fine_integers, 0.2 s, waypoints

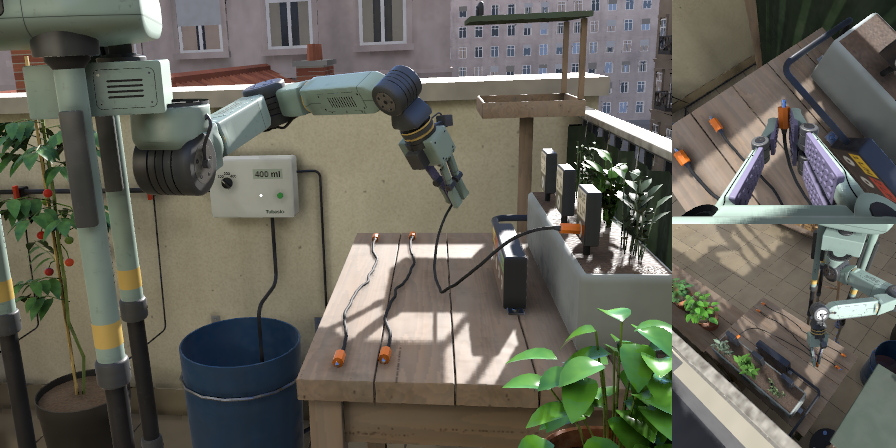R 746 55 118, 50 19 -85, 52 -84 12, 13. Base. Camera 315 -1188 401, 15 96 -25, 99 -17 -4
74585,5541,11805,-28573,-8670,-8536,1318,0,0,0

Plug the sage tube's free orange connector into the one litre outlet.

73848,4163,12405,-28800,-6379,-9507,1,12,-6,0
